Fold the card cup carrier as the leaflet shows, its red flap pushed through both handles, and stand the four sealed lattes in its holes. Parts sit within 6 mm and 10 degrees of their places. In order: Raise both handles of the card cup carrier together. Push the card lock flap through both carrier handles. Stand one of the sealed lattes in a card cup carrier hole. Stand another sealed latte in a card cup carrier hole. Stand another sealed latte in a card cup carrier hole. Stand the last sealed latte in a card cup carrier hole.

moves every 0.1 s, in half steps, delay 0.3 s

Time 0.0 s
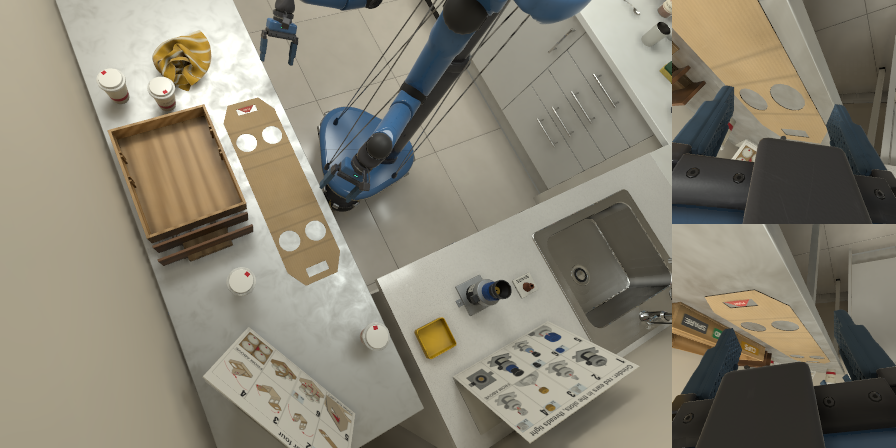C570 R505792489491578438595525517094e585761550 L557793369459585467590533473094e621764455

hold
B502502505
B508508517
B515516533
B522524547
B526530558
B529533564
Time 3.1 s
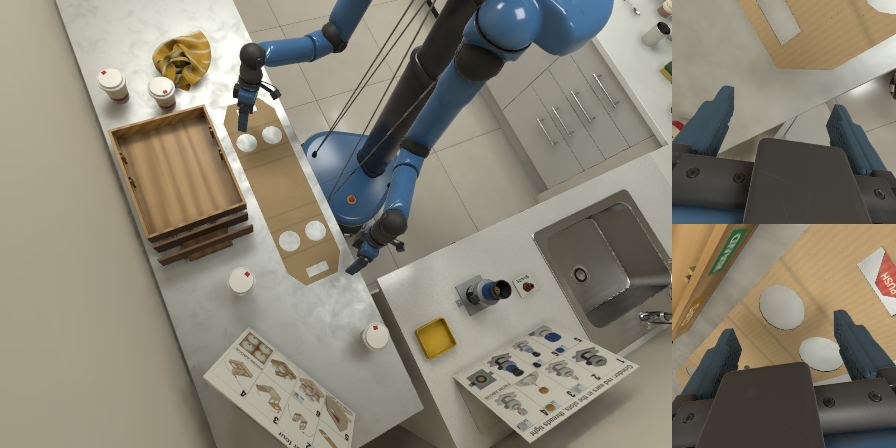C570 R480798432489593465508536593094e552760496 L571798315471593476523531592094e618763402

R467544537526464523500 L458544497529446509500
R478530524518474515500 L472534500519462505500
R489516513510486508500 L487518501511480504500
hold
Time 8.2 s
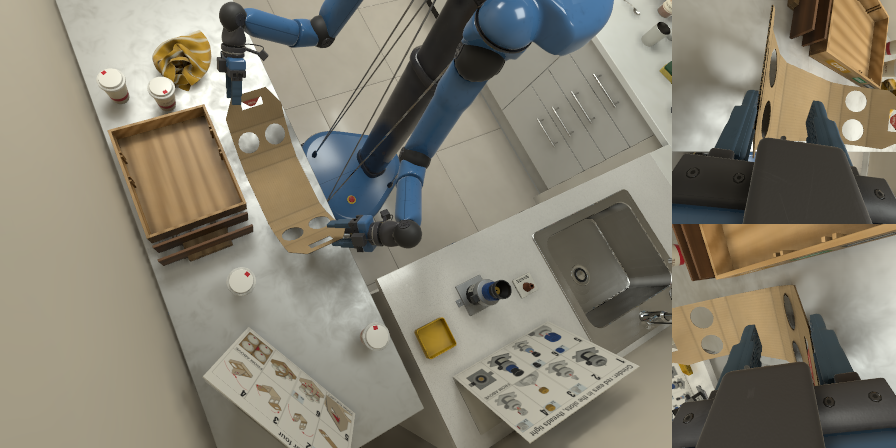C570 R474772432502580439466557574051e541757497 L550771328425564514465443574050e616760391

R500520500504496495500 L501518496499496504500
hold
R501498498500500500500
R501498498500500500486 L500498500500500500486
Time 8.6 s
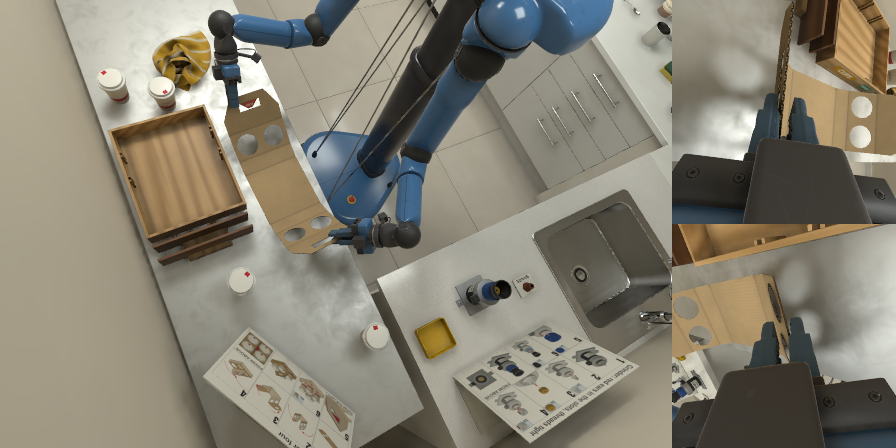C570 R473780433514581443466558574015e536755495 L551777327421561510465443574014e618762395

hold
hold
hold
hold
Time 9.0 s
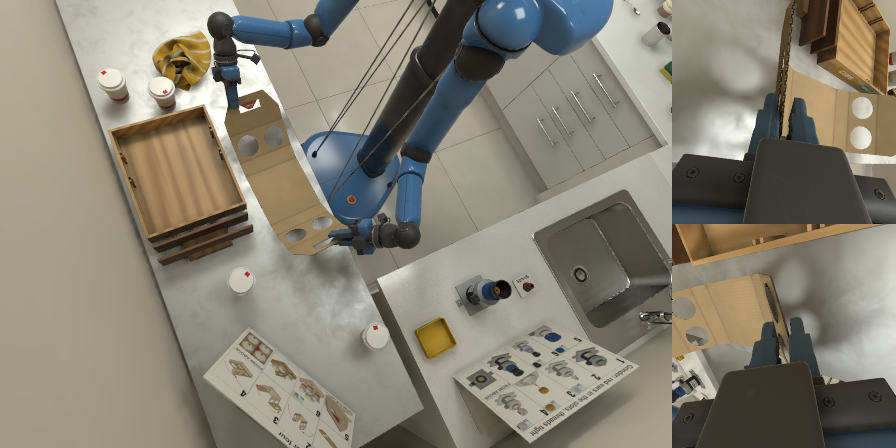C570 R473780432514582444465557574015e536755495 L551777327421560509465443574014e618762396

R499500502
hold
hold
R522490472491502496500 L486512520509502504500
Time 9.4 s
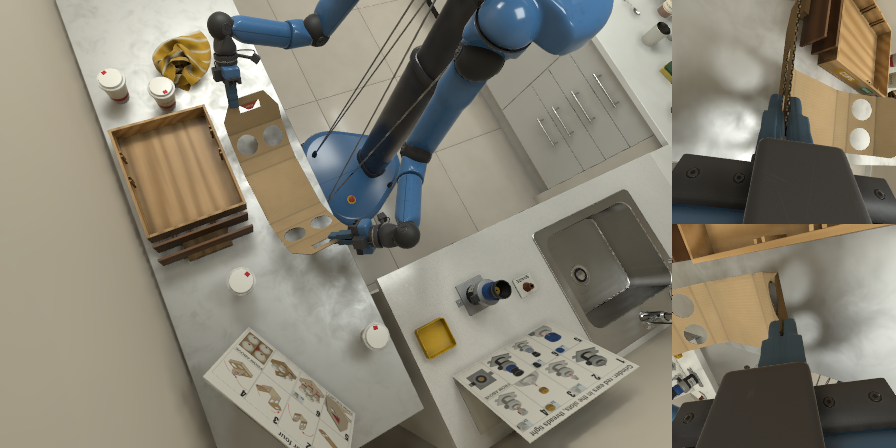C570 R473780432514581444464557573002e536755495 L551777327421561509464443574006e618762396

R541480443482502495500 L470522538518500505500
R549484433 L460516555516502504500
R545490438494504498500 L455502562507504503500
R541506443495506496500 L455506566506506502500
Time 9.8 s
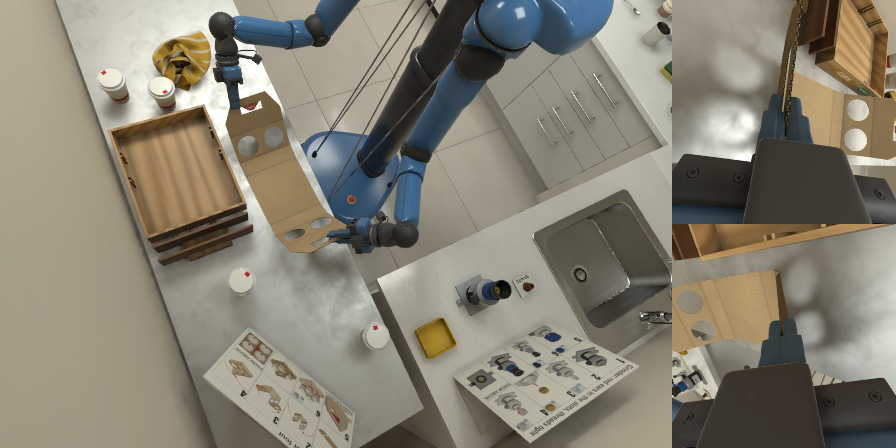C570 R476778429515578440464561570002e536755495 L549778329421560510464440571006e618762396

R536518445493506495500 L456516565507506503500
R531530448491504495500 L463526558509504504500
R528532449493502495500 L471526553509502504500
R526512450504500501500 L476506551500502500500
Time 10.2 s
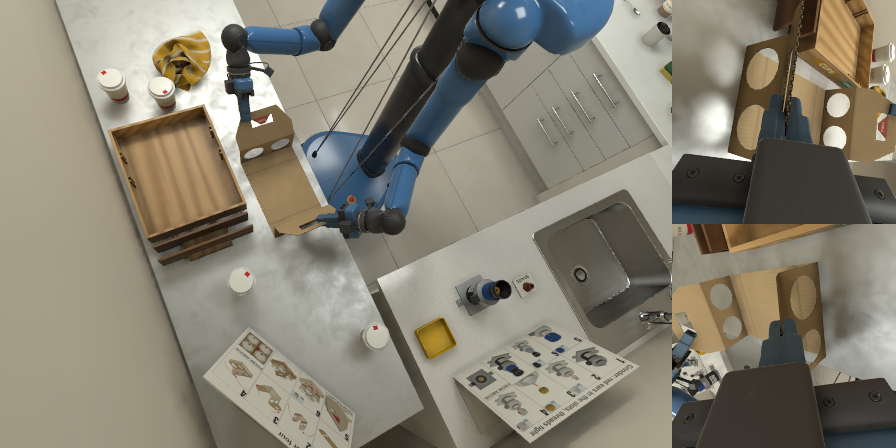C570 R485776416514575435467566568001e541756493 L541779342420557516467435568005e618763403

R526488448515500506500 L476486551490502494500
R529480442519500507500 L475482555484500492500
R532488439519500507500 L473490560482500491500
R530502439516500508500 L471502558484500492500
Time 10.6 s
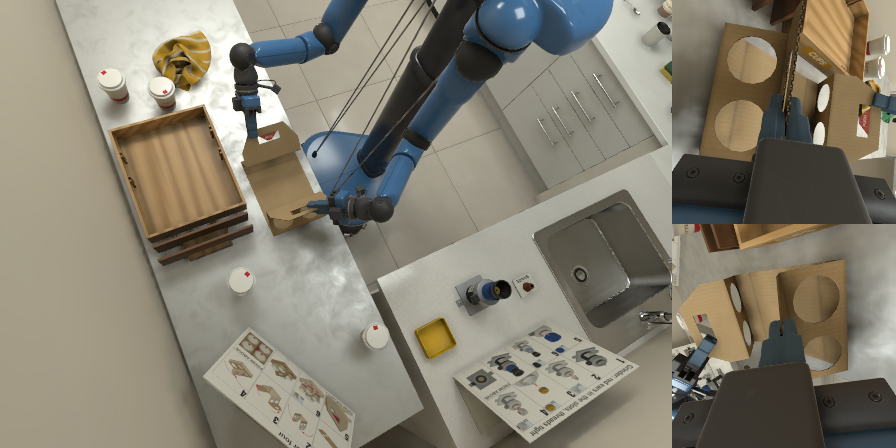C570 R490779405514574434469566568001e544757490 L535782354420557517468434568005e621764411

R529512442514500508500 L473514554485502494500
R525522452513498505500 L478524547489502496500
R520526458511498504500 L483526539491500495500
R514528473 L488526525
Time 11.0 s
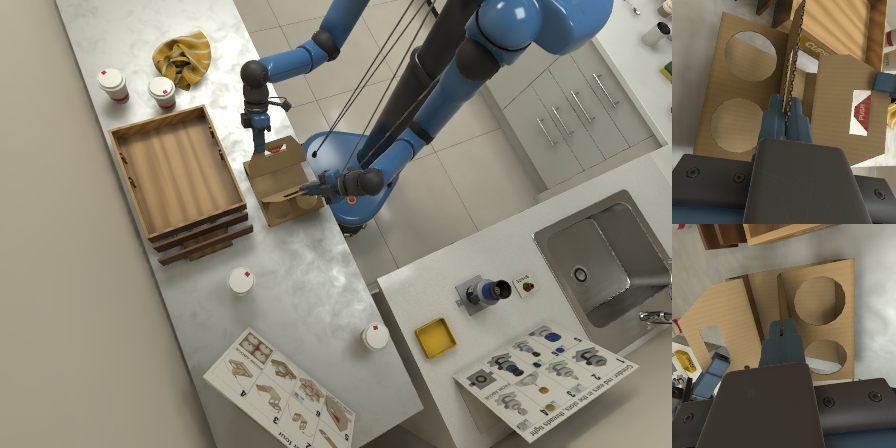C570 R496778392508584446465553577001e543754480 L529781366424564508464447577005e625764417

R507524488 L495522513
R503514497499500497500 L499514504
L499506502
hold
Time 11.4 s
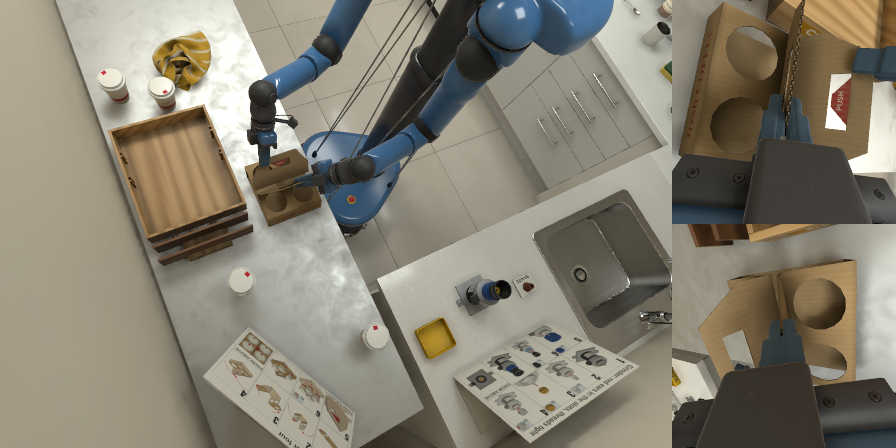C570 R500783385506588452462546580001e544751474 L525787374426567504462453580005e630764420

hold
R503502499 L500500500500500500540
L500500500500500500540
L500500500500500500540
L500500500500500500537
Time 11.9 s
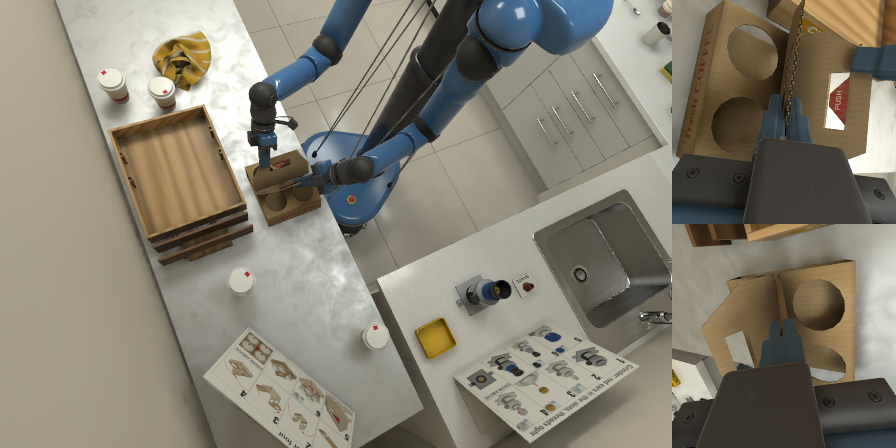C570 R500784385506588452463546580001e544751474 L525788374426567504463453580005e630764421

hold
hold
hold
hold
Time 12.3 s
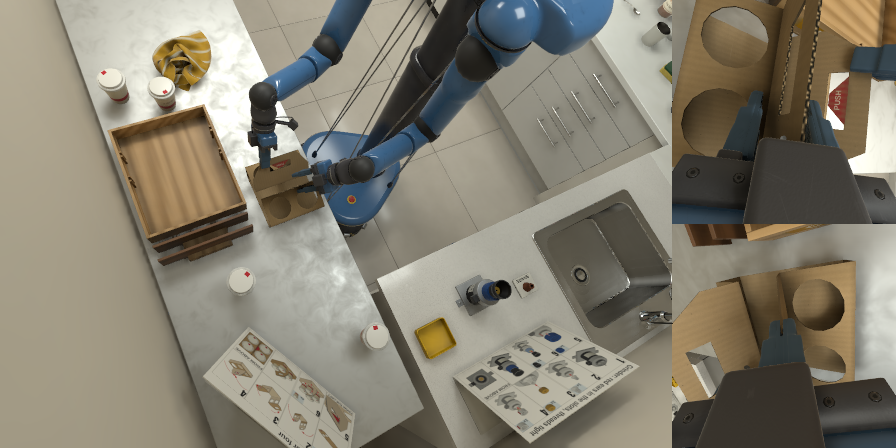C570 R500784385506588452463547580001e544751474 L525788374426567504462454580045e630764421

hold
hold
hold
hold
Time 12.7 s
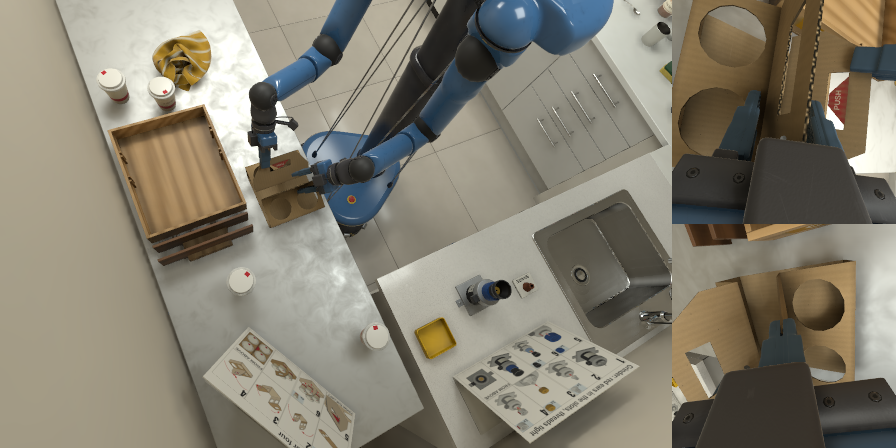C570 R500784385506587452463547580001e544751474 L525788374426567504462454580045e630764421

R499502502 L513486499500500500535
R497504503497500497500 L539464498
R497504503495500496500 L559448497
R498504506 L565442497
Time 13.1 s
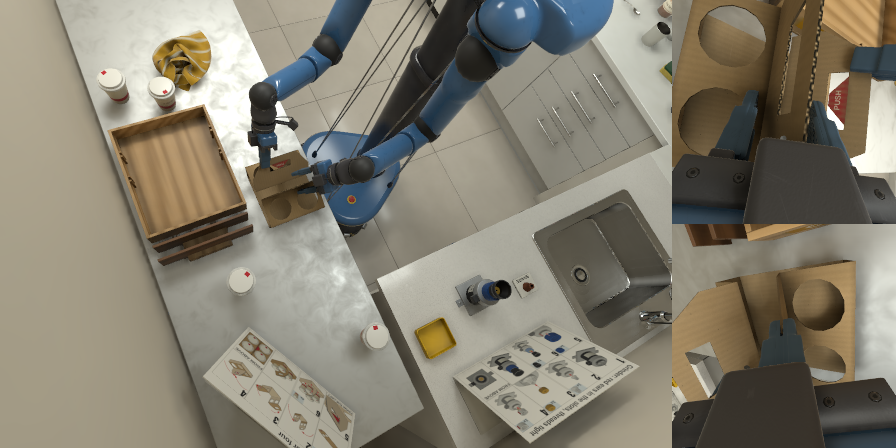C570 R500784385506587452463547580001e544751474 L526788374426567504462454580056e630764421

R499502504496500499500 L550464509496512500500
L524508526485532499500
L505540543477550500500
L496554554473560498500
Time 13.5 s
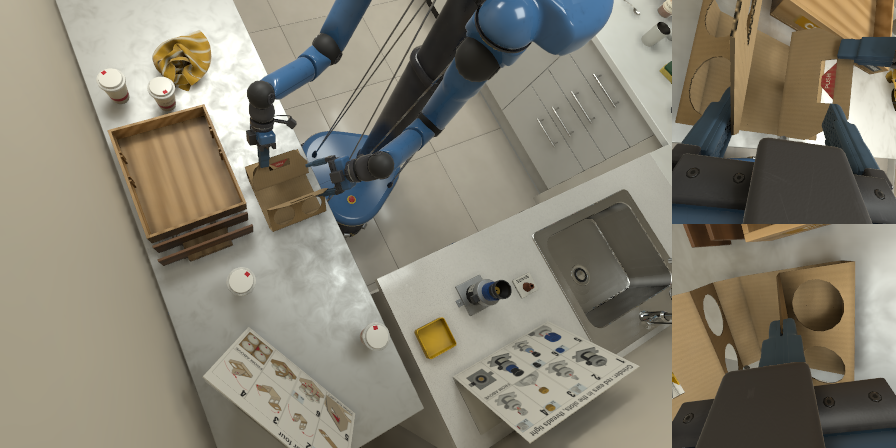C570 R499785386507586450463549579001e544752475 L538777373426567504463454581084e633763426

R501500496506500502500 L496560556469560497500
R504494491513500505500 L498560555468556500500
R508490486519500507500 L499558547471542504500
R508490486520500510500 L495554535473520504500
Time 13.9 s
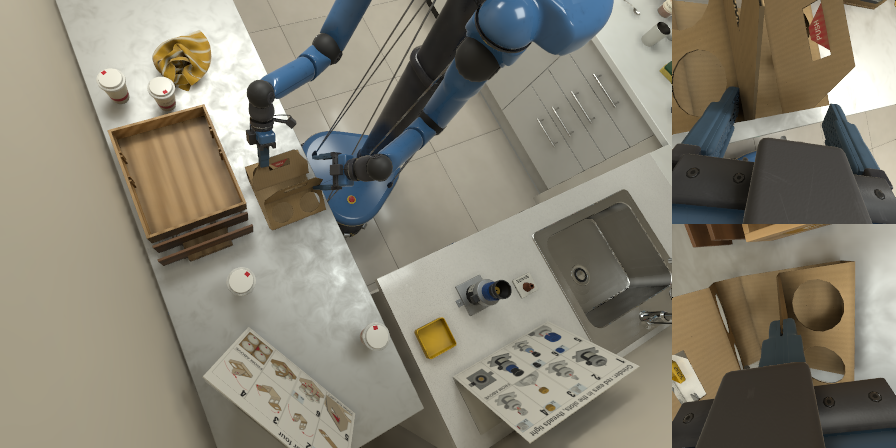C570 R499785386507586450463549579001e544752476 L539786383431570520498471596084e635763427

R508492484522500510500 L488544519477494504485
R508494484524500509500 L484528502485470501500
R508496484524500509500 L480514490492454499473
R509498482522500509500 L476504484496444500500
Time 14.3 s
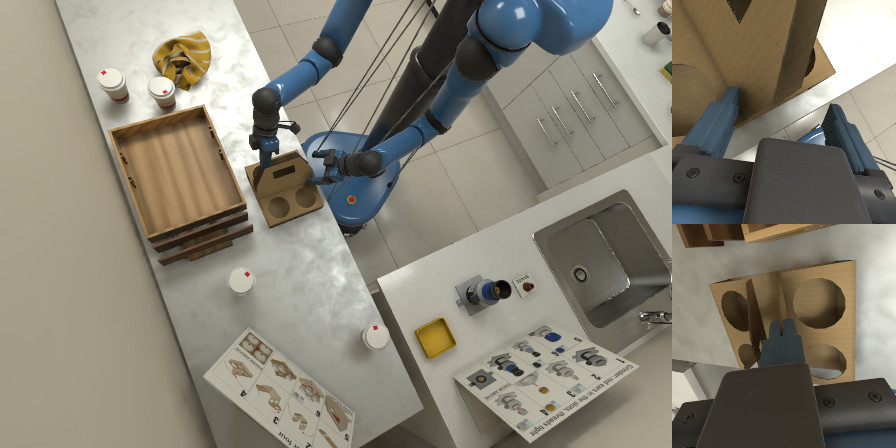C570 R500783383501593462460535585001e544749470 L538798393435573520522493597084e640762428

R508498484519500507500 L474500484497440501479
L470498482497440501500
L474498484499448502500
R499500502 L486498492501472503500
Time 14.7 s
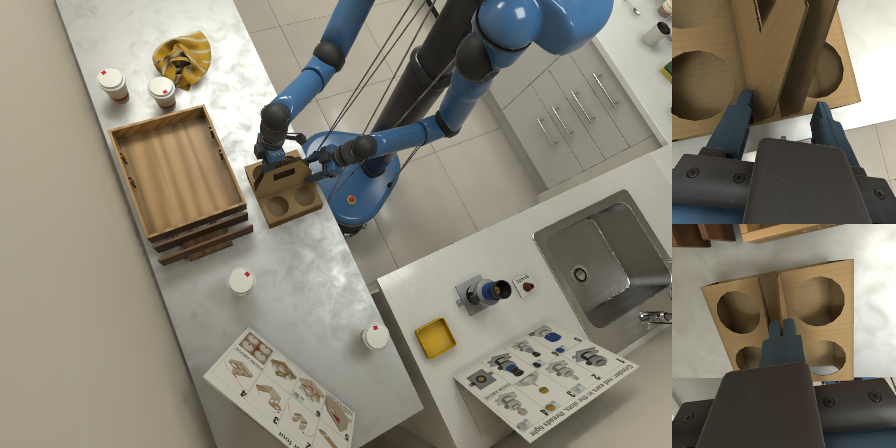C570 R502782379493598479458516589001e544743460 L534802391433574491486500599053e647761426

hold
L500498500
hold
hold
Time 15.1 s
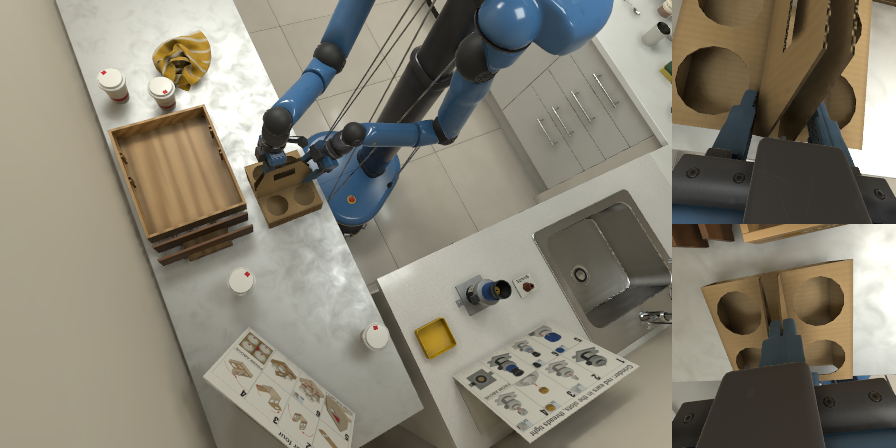C570 R502782379492598481458514590001e544742458 L530801388438573471458500591052e645762419

R497498507510500502514 L494500504500500500493
R495498513517500506521 L491500507500500500485
R496498509
R499500504504502500500 L497500501
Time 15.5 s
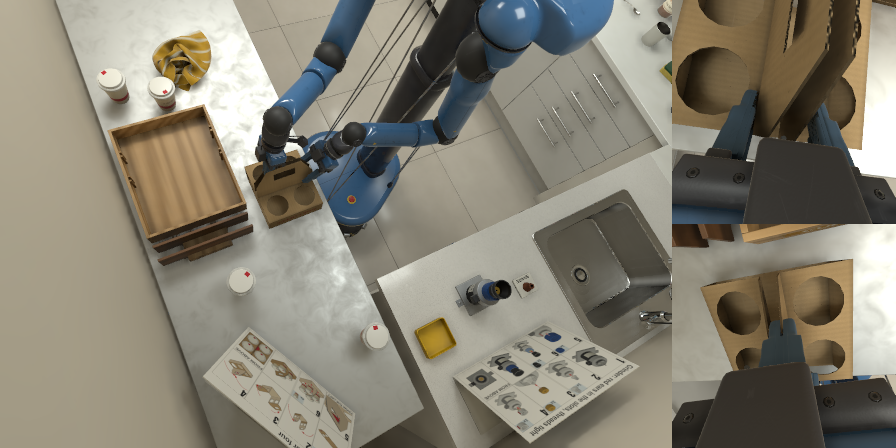C570 R502782379492598482458513590001e544742458 L530801388438573471458500591052e645762419

hold
R500500500500500500500
hold
hold
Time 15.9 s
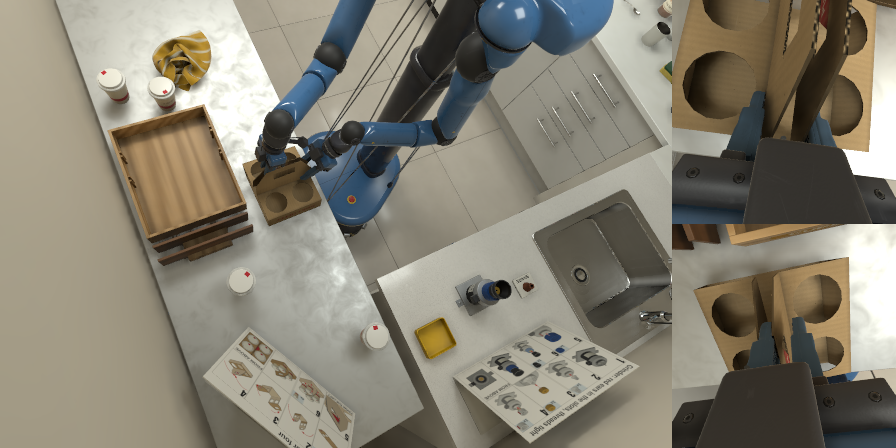C570 R501782381489599489458505591022e544740456 L529801389438573471458500591037e644762419

R489508496
R476518489
R460532481
R445544475
R438542472
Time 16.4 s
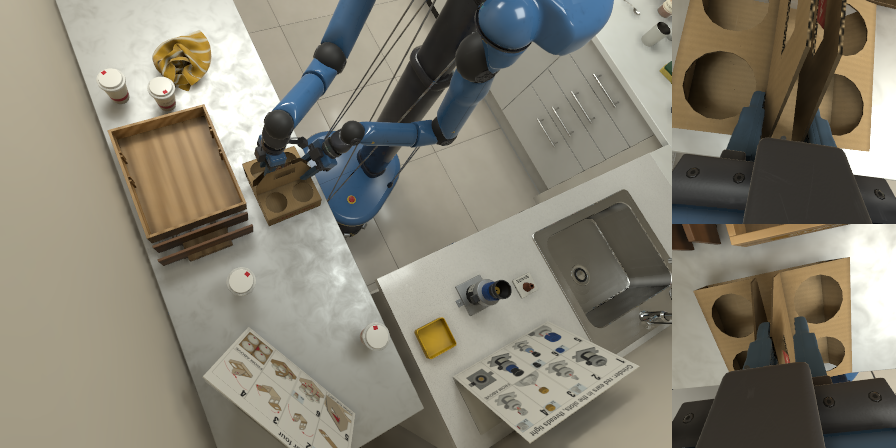C570 R501783380489599489458505591022e544740456 L529801389438573471458500591037e644762419

R441528475
R453488493
R470456512
R487462512
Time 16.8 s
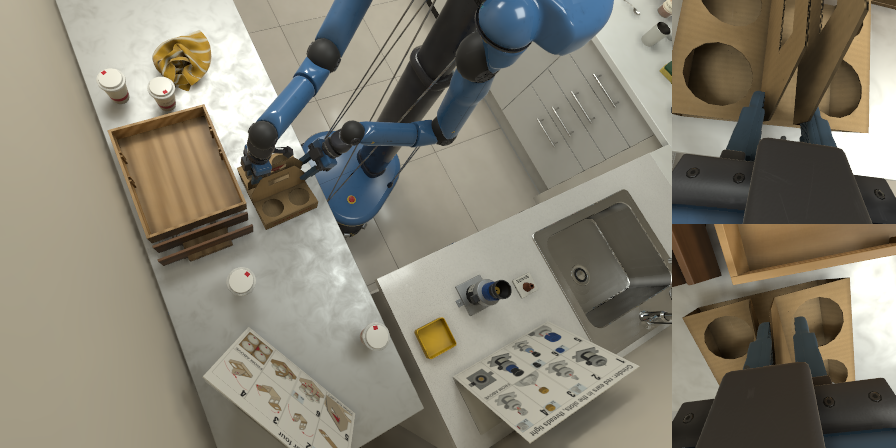C570 R490791375489599490458505591022e537730450 L529801389438573471458500591038e644762419

hold
hold
hold
hold
